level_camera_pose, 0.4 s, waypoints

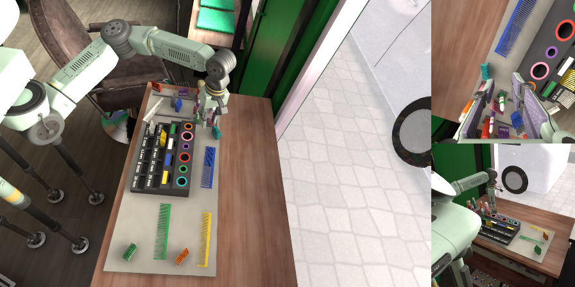R 79 670 571, -2 100 -1, -92 -2 -39, 33. Base. Camera 798, 13 81 57, 99 -16 0
R520668393498600499408498461033 B500500500

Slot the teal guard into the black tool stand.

R531677397499600500414499449033
